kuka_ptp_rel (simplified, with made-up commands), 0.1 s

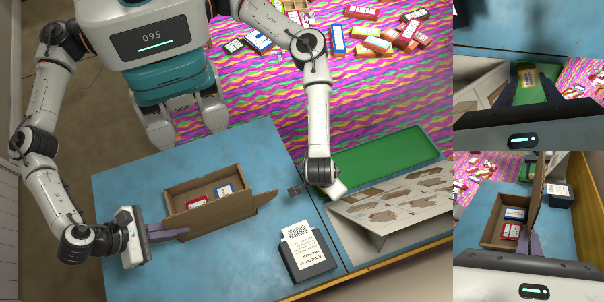R joints 80 25 -70 51 -65 81 -69, 605 -75 163, -4 70 -72, 100 3 -3, 2. L joints 91 27 -115 50 -90 85 130, 581 372 29, -11 35 -93, -96 -28 1, 60. Torso joints 341. Base. Camera 811 48 917, -45 6 -89, 30 95 -9

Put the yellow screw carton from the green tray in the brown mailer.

R: GRIP(3.4)
L: PTP_REL {A1 -0.06, A2 -0.10, A3 0.02, A4 -0.30, A5 0.02, A6 -0.01, A7 -0.22}
L: GRIP(56.7)
